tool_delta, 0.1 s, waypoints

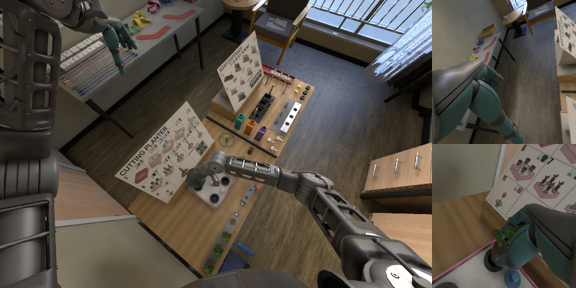R -100 763 113, -1 96 -28, -100 0 5, 26, tips 15 24 124, 24 64 126, 6 65 125, -10 43 56. L -270 294 421, 0 100 0, -1 0 -100, 96, tips 15 12 123, 21 -106 124, 4 -106 125, -13 -107 122. Base. Head -10 66. Camera 894, 0 91 41, 100 0 0

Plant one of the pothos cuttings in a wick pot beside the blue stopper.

R496500514502497496485t501518496i499491498m499491497r500500500 L500500499500500499500 B500500500 E501500
